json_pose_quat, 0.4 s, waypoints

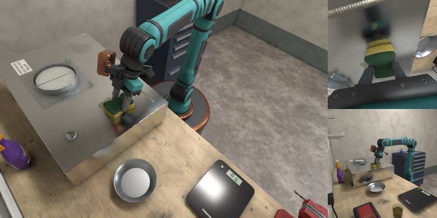R 555 -339 1062, 28 -26 -93, 70 71 1, 45. Camera 973 -239 1583, -62 9 -78, -1 99 12
{"arm": {"position": [0.555, -0.339, 1.062], "rotation": [0.180, 0.375, 0.907, -0.069], "gripper": 0.045}}

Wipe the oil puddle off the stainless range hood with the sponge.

{"arm": {"position": [0.525, -0.382, 1.059], "rotation": [0.177, 0.375, 0.907, -0.072], "gripper": 0.042}}
